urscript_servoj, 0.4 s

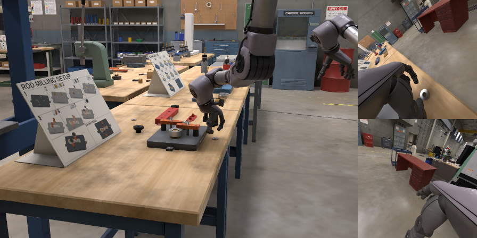R joints -6 2 123 141 96 -95, 419 -300 241, 34 -7 -94, -2 -100 7, 96, tips 15 -12 123, 26 105 124, 5 106 125, -16 106 122, -40 102 103. L joints 3 2 77 33 -56 -59, 443 210 27, 1 1 -100, -70 72 0, 21, tips 16 -22 108, 23 -72 109, 5 -43 74, -11 -40 66, -27 -38 59. Torso joints 737. Base. Camera -838 726 440, 93 -27 -25, -28 -96 0
servoj([-0.1019, 0.0346, 2.1509, 2.4548, 1.6805, -1.6514]) # right
rq_move(0) # right
set_thumb([0.015, -0.012, 0.123]) # right
set_index([0.026, 0.105, 0.124]) # right
set_middle([0.005, 0.106, 0.125]) # right
set_ring([-0.016, 0.106, 0.122]) # right
set_little([-0.040, 0.102, 0.103]) # right
servoj([0.0465, 0.0397, 1.3520, 0.5839, -0.9850, -1.0241]) # left
rq_move(200) # left
set_thumb([0.016, -0.022, 0.108]) # left
set_index([0.023, -0.072, 0.109]) # left
set_middle([0.005, -0.043, 0.074]) # left
set_ring([-0.011, -0.040, 0.066]) # left
set_little([-0.027, -0.038, 0.059]) # left
set_torso([0.737])
set_base([0.000, 0.000, 0.0000])

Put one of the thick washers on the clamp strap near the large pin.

servoj([0.0655, 0.0403, 1.2857, 0.6055, -0.9562, -1.0513]) # left
rq_move(199) # left
set_thumb([0.015, -0.022, 0.108]) # left
set_index([0.023, -0.071, 0.109]) # left
set_base([0.000, 0.000, -0.0001])
